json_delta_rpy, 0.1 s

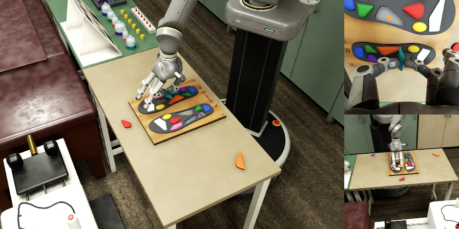R 456 -182 61, 3 -6 -100, 89 -45 6, 8, tips 0 -17 158, 30 108 169, 0 14 160, -30 106 170. Base. Camera 1303 375 986, -59 -37 -72, -52 85 -1

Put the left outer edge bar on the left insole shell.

{"arm": {"position": {"x": 3.0, "y": 13.5, "z": -0.1}, "rotation": {"roll": 0.1, "pitch": 0.3, "yaw": 9.7}, "grip": 0.00}}
